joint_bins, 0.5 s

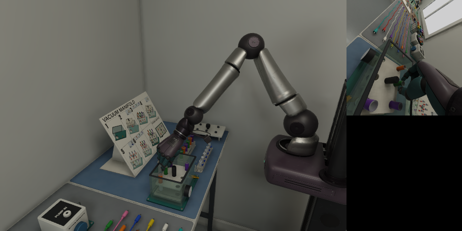R joints 11 40 41 109 29 6 -100, 507 260 98, 32 -2 -95, 15 99 3, 7, tips 16 31 124, 16 61 126, 7 45 63, -10 43 56, -22 42 51. Torso joints 721. Base. Camera 112 912 643, 44 -81 -39, -88 -48 -1

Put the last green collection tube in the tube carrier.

142 97 123 126 142 165 122 29 127 128 128 127 130 128 128 127 135 128 125 133 128 126 131 128 128 128 128
